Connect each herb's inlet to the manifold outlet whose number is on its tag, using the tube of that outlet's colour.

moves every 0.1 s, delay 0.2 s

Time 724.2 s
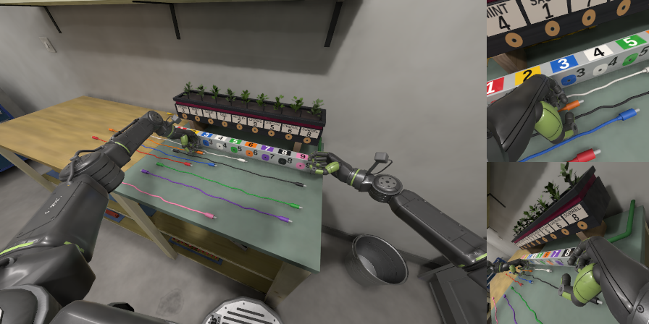C542 R555598358403521515516500599008t517530606i518564607m506544574r490540566l478539560e620588254 L443622402539590478469491406007t517470607i518439607m506457574r490460566l478461559e414571316

L506518505i498491502
L506514504i498488503
L501501503499500500500t500498500i497487505 B500500500
Li497485506
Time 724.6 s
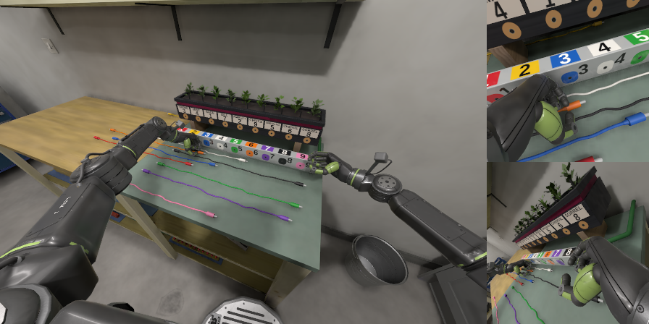C542 R555598358403521515516500599008t517530606i518564607m506544574r490540566l478539560e620588256 L444627404540590482472493404004t517470607i519446604m506457574r490460566l478461559e415574317

Lt500498500i497485506
Li497483506
Li496482506
L502500502i496481506
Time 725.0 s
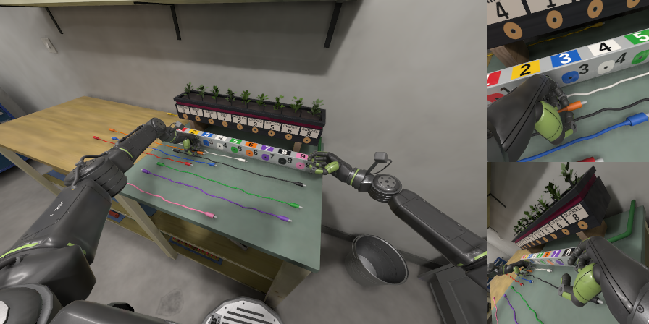C542 R555598358403521515515500599008t517530606i518564607m506544574r490540566l478539560e620588254 L443626403541590483472494404002t517468607i519445605m506456574r490460566l478461559e413574315

L502500501i496480507
L501500501i496479507
L501500501
L501500500i496479506
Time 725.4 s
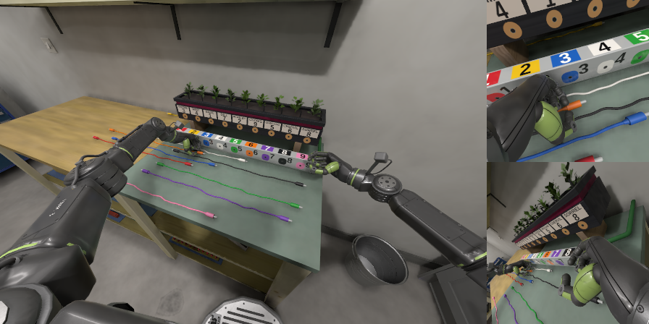C542 R555598358403521515516500599008t517530606i518564607m506544574r490540566l478539560e620588254 L443626402540590482472493404003t517467607i519442606m506456574r490460566l478461559e412574315

hold
L501499502i498488501
L501498502i498491500
L501498501i499494499
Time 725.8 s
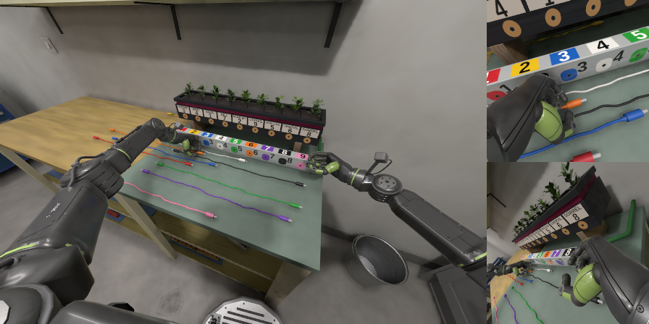C542 R555598358403521515516500599008t517530606i518564607m506544574r490540566l478539560e620588254 L443626401540590482472493404009t517467607i516431612m506456574r490460566l478461559e410574314

Lt500501500i499494498
L501495501499496500500t500504500i499493497
L501491502499490500500i499493498
L501488503499486499500i499494498
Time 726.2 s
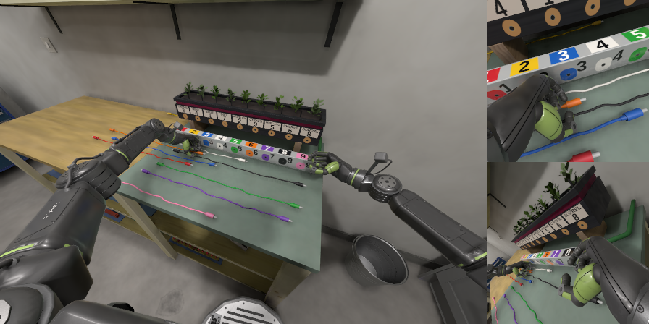C542 R555598358403521515516500599008t517530606i518564607m506544574r490540566l478539560e620588254 L443626401540590482473493404010t517468607i517431610m506456574r490460566l478461559e408574312

L502486503499485499500i499495499
L502485503500485499500i499496499
L502486503500485499500i499497500
L502489502500489499500i499498500
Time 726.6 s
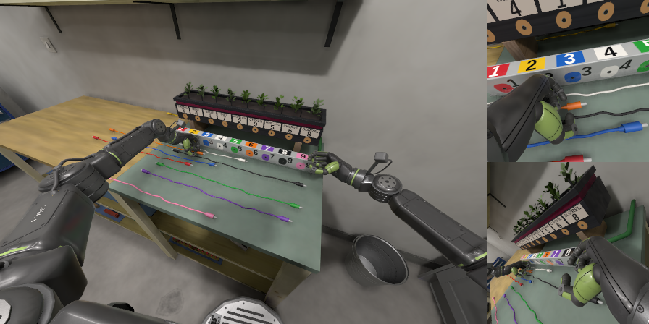C542 R555598358403521515516500599008t517530606i518564607m506544574r490540566l478539560e620588253 L444623401544589489492492401013t517472607i517430608m506456574r490460566l478461559e402572308

hold
Li499500500
L500496500i500501500
Li500501500
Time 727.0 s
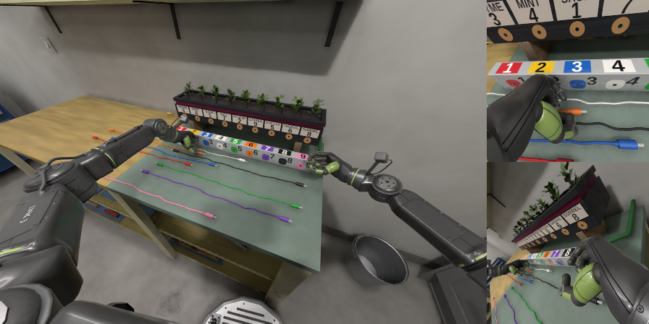C542 R555598357403521515516500599008t517530606i518564607m506544574r490540566l478539560e620588253 L444621401546589495505492400014t517472607i517430608m506456574r490460566l478461559e400571307

Li500502500
hold
Li500502500
hold
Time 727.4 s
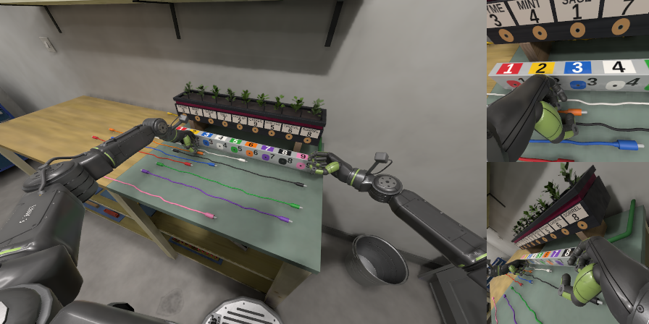C542 R555598357403521515516500599008t517530606i518564607m506544574r490540566l478539560e620588253 L444620401546589495505492400012t517472607i517432608m506456574r490460566l478461559e400571307

Li500502500
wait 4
L500499498
hold
L500499498500499500500
L500499499
